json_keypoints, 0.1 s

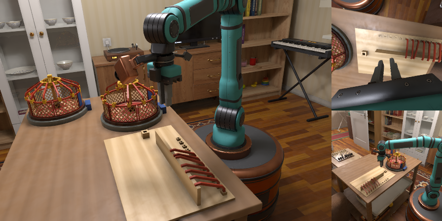R 667 -55 191, -1 -1 -100, 36 93 -1, 18. Base. Camera 1317 313 489, -80 -45 -40, -47 88 -6
{"arm": {"points": [667.3, -53.7, 311.3, 659.9, -72.4, 191.4, 673.5, -36.9, 191.1]}, "base": [0.0, 0.0, 0.000]}

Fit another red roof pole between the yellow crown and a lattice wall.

{"arm": {"points": [695.4, 5.0, 276.6, 684.4, -10.7, 156.6, 706.1, 20.6, 156.6]}, "base": [0.1, 0.0, 0.000]}
